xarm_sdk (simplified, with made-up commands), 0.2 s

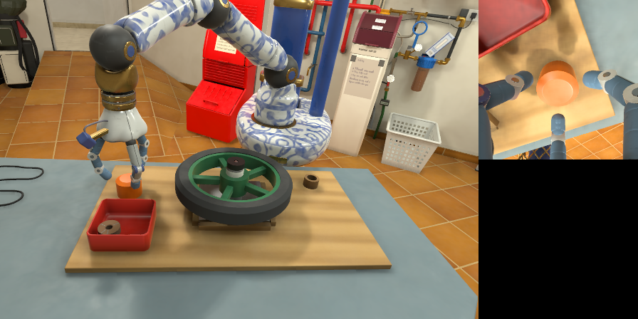R 588 -267 913, 0 0 -100, -65 -76 0, 62, tips 0 -39 146, 34 19 146, -34 19 147. Camera 1090 33 1277, -86 -12 -49, -18 98 9
arm.set_servo_cartesian([587.9, -267.1, 912.9, 179.9, 0.3, -40.4])
arm.set_gripper_position(371)
arm.move_thumb(0.0, -39.3, 146.3)
arm.move_index(33.8, 19.2, 146.1)
arm.move_middle(-33.8, 19.4, 146.5)

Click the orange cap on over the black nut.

arm.set_servo_cartesian([588.0, -267.1, 892.6, 180.0, 0.2, -40.4])
arm.set_gripper_position(320)
arm.move_thumb(0.0, -35.3, 146.3)
arm.move_index(29.8, 17.2, 146.1)
arm.move_middle(-29.8, 17.3, 146.5)
